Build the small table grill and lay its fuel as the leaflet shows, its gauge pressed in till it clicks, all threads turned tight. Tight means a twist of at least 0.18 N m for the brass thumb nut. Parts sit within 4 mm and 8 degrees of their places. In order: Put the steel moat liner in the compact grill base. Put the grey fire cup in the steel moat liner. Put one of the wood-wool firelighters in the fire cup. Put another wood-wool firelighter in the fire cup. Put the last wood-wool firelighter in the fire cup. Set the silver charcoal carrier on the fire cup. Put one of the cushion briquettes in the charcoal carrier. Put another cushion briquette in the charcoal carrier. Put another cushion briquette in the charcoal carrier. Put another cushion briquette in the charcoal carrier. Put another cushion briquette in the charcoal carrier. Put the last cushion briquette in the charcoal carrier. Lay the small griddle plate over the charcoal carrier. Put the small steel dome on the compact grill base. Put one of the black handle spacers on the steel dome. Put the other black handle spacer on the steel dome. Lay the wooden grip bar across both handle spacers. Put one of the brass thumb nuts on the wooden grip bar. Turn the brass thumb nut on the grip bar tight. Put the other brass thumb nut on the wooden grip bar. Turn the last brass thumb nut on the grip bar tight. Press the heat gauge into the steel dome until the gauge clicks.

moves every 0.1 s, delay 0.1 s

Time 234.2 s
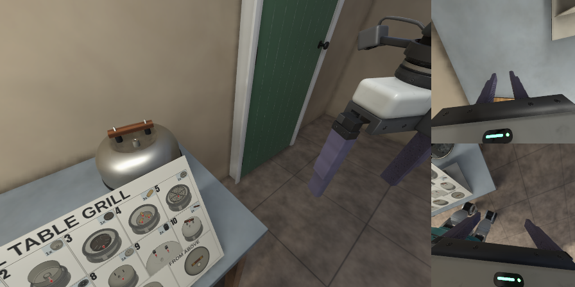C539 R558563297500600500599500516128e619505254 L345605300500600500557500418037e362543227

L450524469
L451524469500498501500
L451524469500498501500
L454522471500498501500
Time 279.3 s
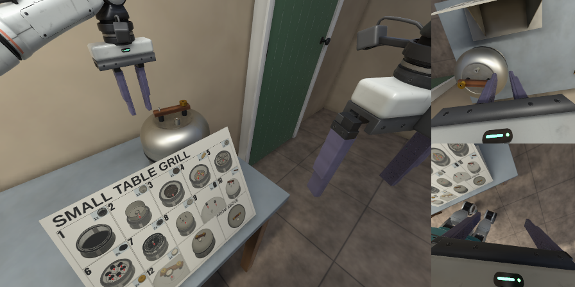C539 R558563297500600500599500516128e619505250 L447566364500600500422500438035e416521299

L501499498 B509500509
R501499497 L502498498
hold
hold
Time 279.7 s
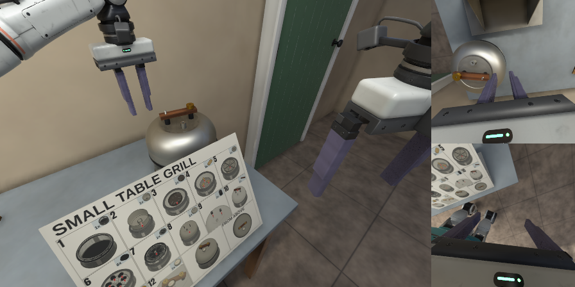C539 R558563297500600500599500516128e618505254 L448566364500600500422500438035e416521301

hold
hold
hold
L491503496499494500500
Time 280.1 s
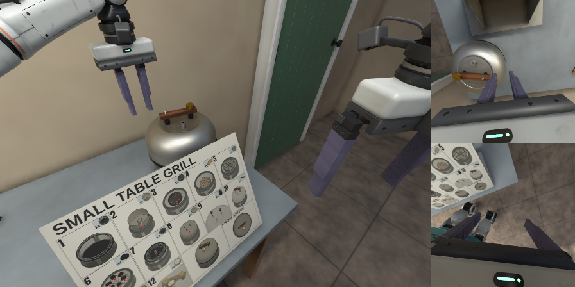C539 R558563297500600500599500516128e619505254 L448566364500600500422500438035e416521300

L480507491499487499500
L466513485498478497500
L455517480498471496500
L448519477497467496500
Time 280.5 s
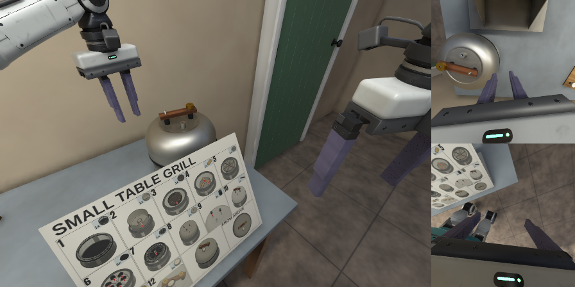C539 R558563297500600500599500516128e618505254 L437570360503600499439500421035e407524297

L446519476497465496500e453513468
L446519477498464496500e456511464
L446519477499464495500
L446520477499465495500
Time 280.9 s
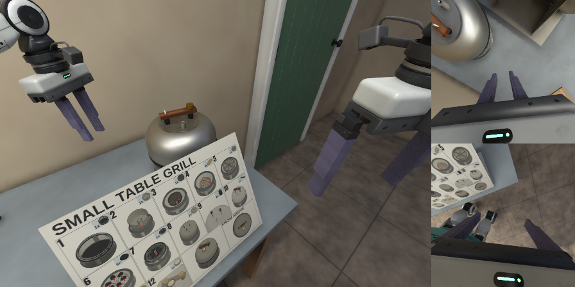C539 R558563297500600500599500516128e619505254 L414578350510599499488501401035e386530284

L446520478500465495500
L445520478501464495500
L445520478501464496500
L445519478502465496500
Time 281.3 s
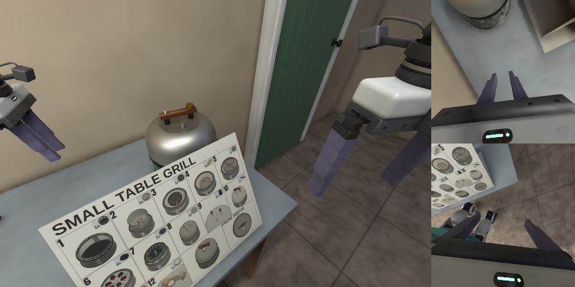C539 R558563297500600500599500516128e619505254 L390587340516598508541500409035e371536264

L444519479503465496500
L443519479503464497500
L443520479503464498500
L443520479504465498500
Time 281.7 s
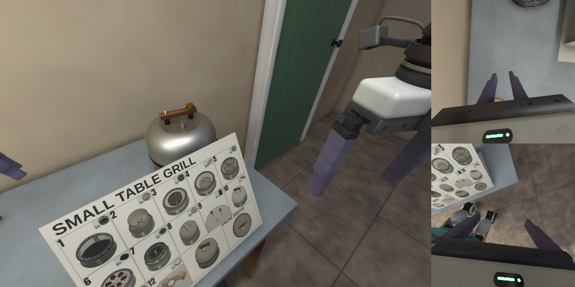C539 R558563297500600500599500516128e619505254 L365595331514597520582500443035e364539245

L442520479505465498500
Re500500500 L441519478505464499500e498502470
L441519478504464500500
L442519478505465501500
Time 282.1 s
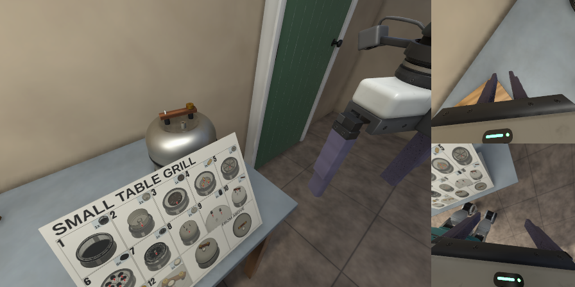C539 R558563297500600500599500516128e619505254 L340604321502595532600500493035e362539230

L440520477504465502500
L440519477504464502500
L440520476504464502500
L440519475505464503500
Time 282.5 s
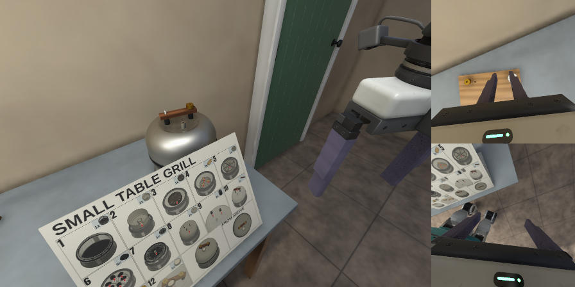C539 R558563297500600500599500516128e619505254 L314612311483593534589500546035e362539224

L441519475504465504500
L444518476503467504500
L449517478502469504500
L462514483501476503500
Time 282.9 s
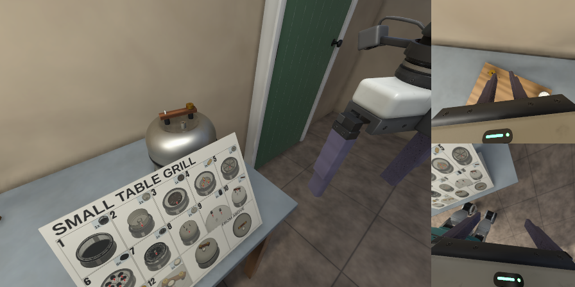C539 R558563297500600500599500516128e619505254 L289621300463590525555500584035e362539229

L476510490501485502500
L488505496500493502500
L496502499
hold
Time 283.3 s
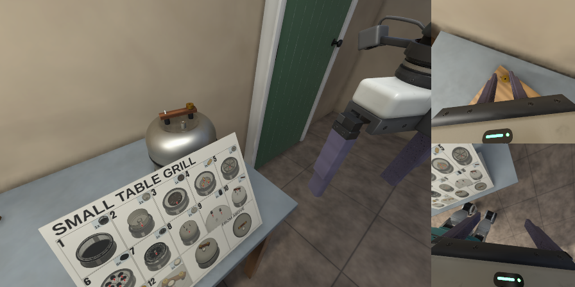C539 R558563297500600500599500516128e619505254 L279624296456588518537500593035e363541237

L500500500500500500500
hold
L501500500500499500500
L501500500500493500500
L500501500500486500500
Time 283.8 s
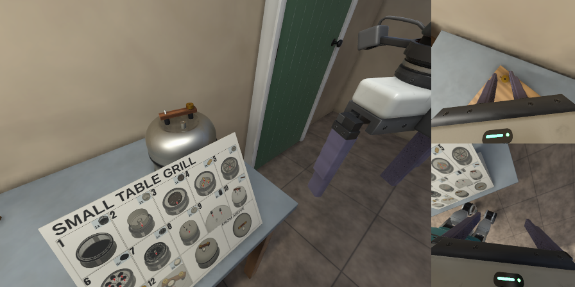C539 R558563297500600500599500516128e619505254 L279624296456588517536500593035e363541237

L500502501500483500500
L501502501500483500500
L500501500500483500500
L500501500500483500500
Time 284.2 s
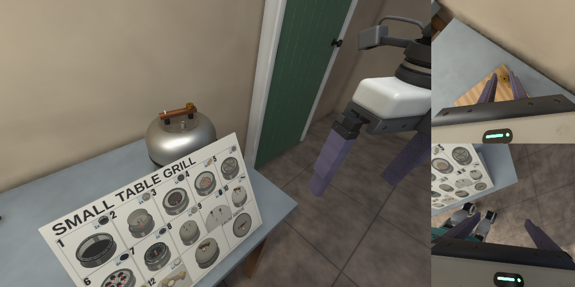C539 R558563297500600500599500516128e619505254 L280625296453588506511500599035e364543243

L501501500500483500500
L501504500500484500500
L501517499499490500500
L500529499e511517523
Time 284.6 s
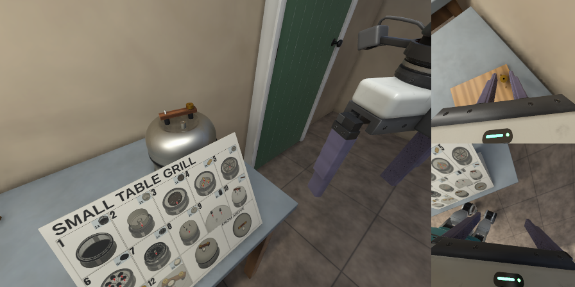C539 R558563297500600500599500516128e618505254 L280626296454588495487499599035e366545252

L500523500e508511515
L500509501e504504506
L500502500e502501501
Le501501500
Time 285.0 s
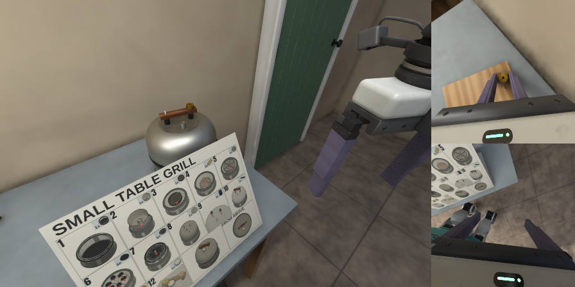C539 R558563297500600500599500516128e618505254 L280634296453588493486500599035e369551259

hold
L500500500500499500482
hold
hold
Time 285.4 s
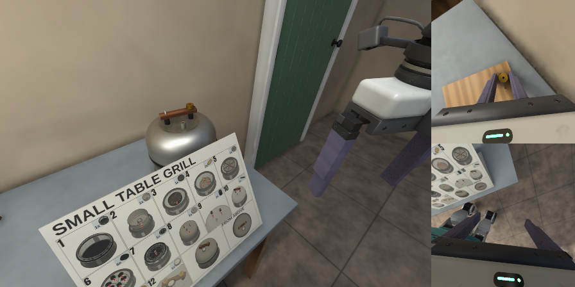C539 R558563297500600500599500516128e619505254 L280635296454588493486500599035e369551259

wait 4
L500500500500500500490
hold
hold
L500489500
L501477501500501500500
